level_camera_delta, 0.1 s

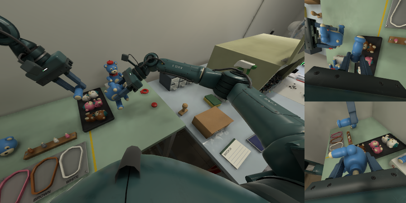R -164 294 348, -79 50 -35, -41 -1 91, 62. L -286 243 316, 35 92 16, -86 38 -35, 27. Base. Camera 450, 0 71 71, 100 0 0

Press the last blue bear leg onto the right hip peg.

R500500500500500500490 L548484505502495491473 B500500500
